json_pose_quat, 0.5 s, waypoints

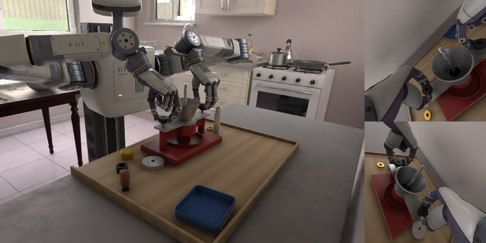R 472 -125 971, 0 0 -100, 79 61 0, 23, tips 15 27 124, 25 65 125, 6 66 125, -10 42 56, -22 42 51. L 455 66 969, 0 0 -100, -100 5 0, 23, tips 15 -28 124, 24 -67 125, 6 -66 125, -9 -41 57, -21 -41 51. Base. Camera 1004 -589 1210, -66 67 -34, 70 71 3
{"right": {"position": [0.472, -0.125, 0.971], "rotation": [0.001, -0.443, -0.897, 0.001], "gripper": 0.023, "thumb": [0.015, 0.027, 0.124], "index": [0.025, 0.065, 0.125], "middle": [0.006, 0.066, 0.125], "ring": [-0.010, 0.042, 0.056], "little": [-0.022, 0.042, 0.051]}, "left": {"position": [0.455, 0.066, 0.969], "rotation": [0.001, 0.691, -0.723, 0.000], "gripper": 0.023, "thumb": [0.015, -0.028, 0.124], "index": [0.024, -0.067, 0.125], "middle": [0.006, -0.066, 0.125], "ring": [-0.009, -0.041, 0.057], "little": [-0.021, -0.041, 0.051]}, "base": [0.000, 0.000, 0.000]}

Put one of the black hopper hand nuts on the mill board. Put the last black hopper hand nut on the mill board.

{"right": {"position": [0.509, -0.171, 0.967], "rotation": [0.001, -0.456, -0.890, 0.000], "gripper": 0.008, "thumb": [0.017, 0.049, 0.118], "index": [0.023, 0.055, 0.122], "middle": [0.005, 0.055, 0.121], "ring": [-0.010, 0.043, 0.056], "little": [-0.021, 0.042, 0.051]}, "left": {"position": [0.472, 0.126, 1.022], "rotation": [0.000, 0.646, -0.763, 0.000], "gripper": 0.009, "thumb": [0.016, -0.048, 0.118], "index": [0.023, -0.054, 0.121], "middle": [0.006, -0.056, 0.122], "ring": [-0.010, -0.044, 0.055], "little": [-0.021, -0.042, 0.050]}}
